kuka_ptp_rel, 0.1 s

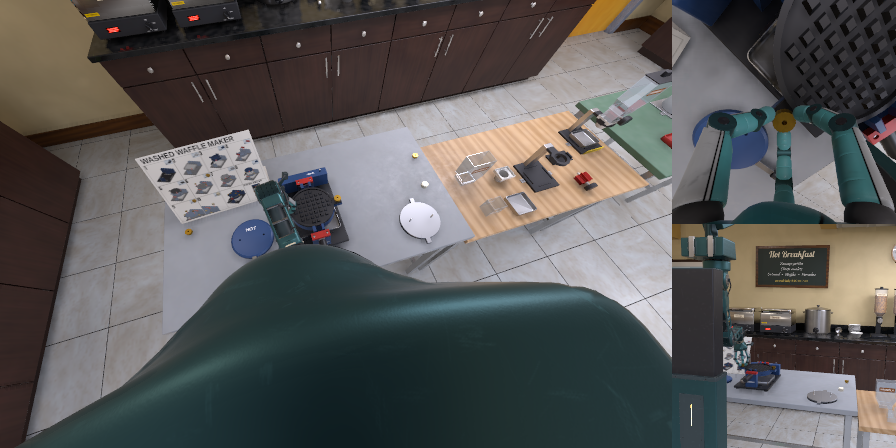R joints -8 19 81 0 -61 167, 550 48 132, 0 -14 -99, -95 -32 4, 25, tips 0 -21 152, 19 11 152, -17 10 151. Torso joints 832. Base. Camera 88 -18 905, 41 -13 -90, -30 -95 0

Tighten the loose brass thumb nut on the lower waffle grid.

PTP_REL {A1 1.77, A2 1.12, A3 -1.19, A4 7.87, A5 -4.01, A6 -13.01}
GRIP(28.0)
SET_index({index_x 1.6, index_y 0.4, index_z 0.1})
SET_middle({middle_x -1.6, middle_y 0.3, middle_z 0.6})
